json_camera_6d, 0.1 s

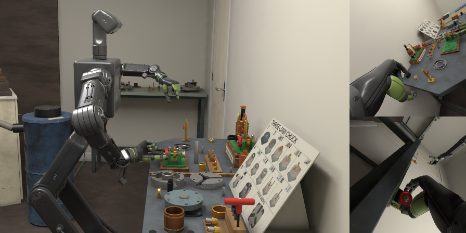R -43 159 1591, 100 0 6, -6 -20 98, 41, tips 15 18 125, 25 73 125, 7 74 125, -10 43 56, -22 42 51. L -8 -97 2089, 26 96 -10, -64 25 73, 35, tips 15 -13 125, 15 -81 126, 6 -43 74, -10 -40 66, -21 -39 60. Base. Camera 546, 3 -98 -21
{"right": {"position": [-0.043, 0.159, 1.591], "rotation": [-0.010, 0.980, 0.200, -0.061, -0.200, 0.978], "gripper": 0.041, "thumb": [0.015, 0.018, 0.125], "index": [0.025, 0.073, 0.125], "middle": [0.007, 0.074, 0.125], "ring": [-0.010, 0.043, 0.056], "little": [-0.022, 0.042, 0.051]}, "left": {"position": [-0.008, -0.097, 2.089], "rotation": [-0.723, 0.122, -0.680, -0.641, 0.249, 0.726], "gripper": 0.035, "thumb": [0.015, -0.013, 0.125], "index": [0.015, -0.081, 0.126], "middle": [0.006, -0.043, 0.074], "ring": [-0.010, -0.040, 0.066], "little": [-0.021, -0.039, 0.060]}, "base": [0.000, 0.000, 0.000]}

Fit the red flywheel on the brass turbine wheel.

{"right": {"position": [-0.045, 0.159, 1.591], "rotation": [-0.009, 0.980, 0.200, -0.063, -0.200, 0.978], "gripper": 0.026, "thumb": [0.019, 0.051, 0.115], "index": [0.022, 0.056, 0.121], "middle": [0.006, 0.057, 0.119], "ring": [-0.010, 0.043, 0.055], "little": [-0.021, 0.041, 0.051]}, "left": {"position": [-0.007, -0.097, 2.089], "rotation": [-0.723, 0.122, -0.680, -0.641, 0.249, 0.727], "gripper": 0.034, "thumb": [0.015, -0.013, 0.125], "index": [0.015, -0.081, 0.126], "middle": [0.006, -0.043, 0.074], "ring": [-0.010, -0.040, 0.066], "little": [-0.021, -0.039, 0.060]}, "base": [0.000, 0.000, 0.000]}
